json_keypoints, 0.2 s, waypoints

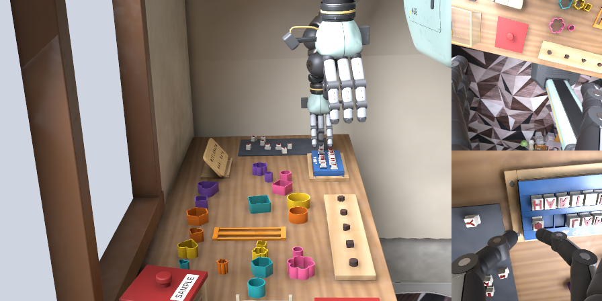R 275 -439 67, 0 5 -100, 16 99 5, 21, tips 0 -20 145, 23 102 130, 0 18 147, -23 102 129. L 417 357 409, 0 0 -100, 0 -100 0, 126, tips 0 76 145, 23 -74 147, 0 -74 147, -23 -74 147. Base. Camera 688 1465 726, -6 -94 -33, -100 8 -5
{"right": {"points": [275.5, -445.4, 186.7, 271.9, -459.2, 65.8, 278.5, -419.3, 67.8], "thumb": [0.0, -19.8, 144.8], "index": [23.0, 102.1, 129.7], "middle": [0.0, 18.4, 146.9], "ring": [-23.0, 102.3, 129.2]}, "left": {"points": [417.5, 356.9, 528.5, 417.2, 283.8, 408.6, 417.3, 429.9, 408.5], "thumb": [0.0, 75.7, 144.9], "index": [23.0, -74.1, 146.5], "middle": [0.0, -74.1, 146.5], "ring": [-23.0, -74.1, 146.5]}, "base": [0.0, 0.0, 0.000]}

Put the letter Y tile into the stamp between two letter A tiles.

{"right": {"points": [263.1, -484.3, 186.7, 258.8, -498.2, 65.9, 265.3, -458.4, 67.8], "thumb": [0.0, -20.0, 144.8], "index": [23.0, 102.7, 129.8], "middle": [0.0, 17.6, 146.8], "ring": [-23.0, 102.0, 129.5]}, "left": {"points": [416.7, 356.0, 528.9, 416.6, 282.8, 408.9, 416.6, 428.9, 408.8]}, "base": [-0.2, -0.2, 0.000]}
